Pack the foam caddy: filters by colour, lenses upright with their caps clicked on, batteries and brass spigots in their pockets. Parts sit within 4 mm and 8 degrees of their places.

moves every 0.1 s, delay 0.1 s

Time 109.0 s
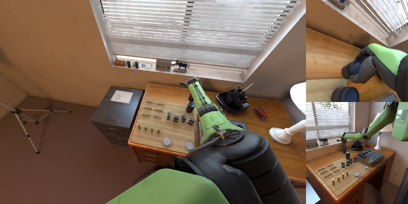C552 R583670400511599490563501578042t515518624i524576625m506575625r490543556e564606313 E472552

R502499499 B500500441
B500500432
B500500428
R500499500 B500500426
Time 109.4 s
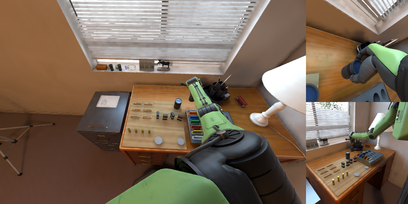C552 R584670400512599490563501578042t515518624i524576625m506575625r490543556e567606311 E472552

B500500428
R500499499500501500500 B500500431
R499499499 B500500438
R499498499500500500500 B500500448
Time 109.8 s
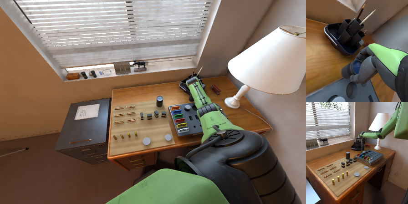C552 R584670400511599490563501577042t515518624i524576625m506575625r490543556e566606312 E472552

R498498500 B500500460
B500500473
R498499500 B500500487
R497499500
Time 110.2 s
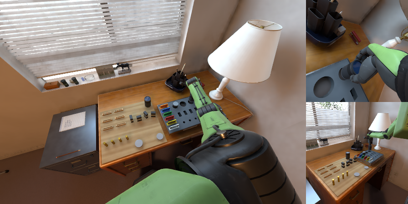C552 R583670401511599490563501577042t515518624i524576625m506575625r490543556e564606313 E472552

hold
hold
hold
hold
